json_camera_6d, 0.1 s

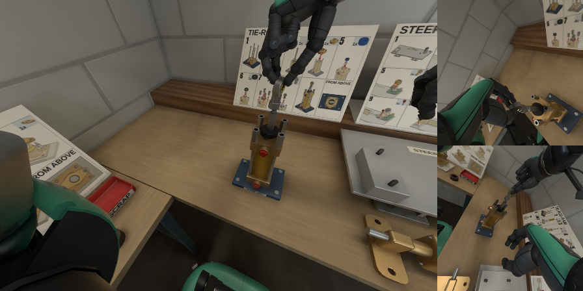R 325 -45 203, 8 69 72, -73 -45 52, 26, tips 14 26 124, 24 67 125, 6 67 125, -10 40 66, -21 39 59. L 113 -122 257, -10 83 55, 74 43 -51, 7, tips 15 -36 124, 23 -58 125, 6 -58 125, -10 -43 56, -22 -41 51. Base. Head 24 36. Camera 1255, -7 -70 -71
{"right": {"position": [0.325, -0.045, 0.203], "rotation": [-0.684, 0.559, -0.469, -0.726, -0.454, 0.517], "gripper": 0.026, "thumb": [0.014, 0.026, 0.124], "index": [0.024, 0.067, 0.125], "middle": [0.006, 0.067, 0.125], "ring": [-0.010, 0.040, 0.066], "little": [-0.021, 0.039, 0.059]}, "left": {"position": [0.113, -0.122, 0.257], "rotation": [0.663, -0.360, 0.656, 0.742, 0.431, -0.514], "gripper": 0.007, "thumb": [0.015, -0.036, 0.124], "index": [0.023, -0.058, 0.125], "middle": [0.006, -0.058, 0.125], "ring": [-0.010, -0.043, 0.056], "little": [-0.022, -0.041, 0.051]}, "base": [0.000, 0.000, 0.000], "head": [0.420, 0.630]}

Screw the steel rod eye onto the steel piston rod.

{"right": {"position": [0.325, -0.045, 0.202], "rotation": [-0.684, 0.559, -0.469, -0.726, -0.454, 0.517], "gripper": 0.026, "thumb": [0.015, 0.026, 0.124], "index": [0.024, 0.067, 0.125], "middle": [0.006, 0.067, 0.125], "ring": [-0.010, 0.040, 0.065], "little": [-0.021, 0.039, 0.059]}, "left": {"position": [0.112, -0.122, 0.257], "rotation": [0.668, -0.412, 0.619, 0.743, 0.416, -0.525], "gripper": 0.000, "thumb": [0.017, -0.053, 0.118], "index": [0.022, -0.049, 0.122], "middle": [0.005, -0.050, 0.121], "ring": [-0.010, -0.042, 0.056], "little": [-0.021, -0.041, 0.051]}, "base": [0.000, 0.000, 0.000], "head": [0.420, 0.629]}
